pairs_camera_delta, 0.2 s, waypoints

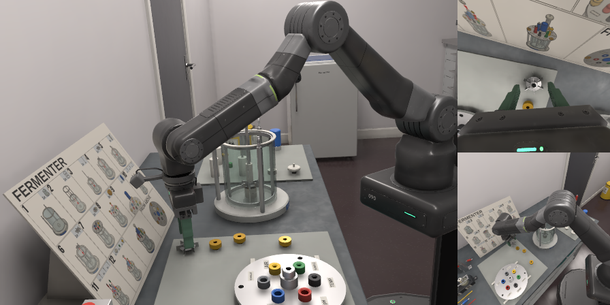R -94 182 935, 8 94 32, -25 -29 92, 58. Base. Camera 512, -8 -94 -32

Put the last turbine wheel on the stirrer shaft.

position x=+1 y=+16 z=+6 | base forward=+0 left=+0 turn_left=+0.0
